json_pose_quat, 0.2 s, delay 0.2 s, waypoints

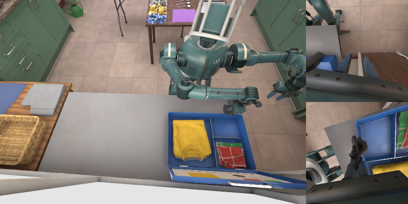R 341 164 940, -13 0 -99, 99 0 -13, 10. L 277 419 973, 1 -2 -100, 25 97 -1, 41. Base. Camera 723 -242 1725, -46 -7 -89, -7 100 -5
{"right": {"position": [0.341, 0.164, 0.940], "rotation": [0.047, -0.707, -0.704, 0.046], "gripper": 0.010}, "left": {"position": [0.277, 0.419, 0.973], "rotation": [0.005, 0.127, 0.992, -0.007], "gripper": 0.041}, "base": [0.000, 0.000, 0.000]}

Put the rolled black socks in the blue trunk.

{"right": {"position": [0.371, 0.166, 0.907], "rotation": [0.043, -0.709, -0.703, 0.039], "gripper": 0.005}, "left": {"rotation": [0.004, 0.120, 0.993, -0.007]}}
